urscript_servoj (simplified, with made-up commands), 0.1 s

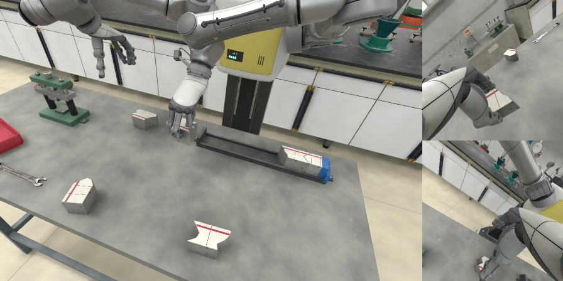R joints 84 81 -80 96 -55 115 39, 448 -367 209, 0 0 -100, -100 6 0, 104, tips 9 -10 133, 25 112 135, 7 113 135, -11 113 131. L joints 110 31 -94 103 -110 71 -80, 553 -72 129, 1 -1 -100, -100 3 -1, 43, tips 13 -16 134, 27 -75 135, 7 -76 135, -11 -47 60. Torso joints 623. Base. Camera 1003 157 520, -72 -22 -65, -35 93 7
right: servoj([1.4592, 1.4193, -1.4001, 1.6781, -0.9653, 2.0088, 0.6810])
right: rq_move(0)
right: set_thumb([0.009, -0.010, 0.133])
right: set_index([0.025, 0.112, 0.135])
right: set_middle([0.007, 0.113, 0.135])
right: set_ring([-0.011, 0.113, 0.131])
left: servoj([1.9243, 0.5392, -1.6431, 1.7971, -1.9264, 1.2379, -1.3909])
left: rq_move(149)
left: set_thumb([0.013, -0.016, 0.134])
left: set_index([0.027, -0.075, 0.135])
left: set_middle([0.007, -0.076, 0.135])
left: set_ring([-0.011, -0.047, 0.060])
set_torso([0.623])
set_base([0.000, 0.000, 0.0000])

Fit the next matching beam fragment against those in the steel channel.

right: servoj([1.4596, 1.4195, -1.3999, 1.6791, -0.9651, 2.0085, 0.6816])
left: servoj([1.9468, 0.5020, -1.6579, 1.8022, -1.8676, 1.4104, -1.1327])
left: rq_move(185)
left: set_thumb([0.018, -0.062, 0.119])
left: set_index([0.023, -0.052, 0.127])
left: set_middle([0.005, -0.053, 0.126])
set_base([0.000, 0.000, -0.0001])
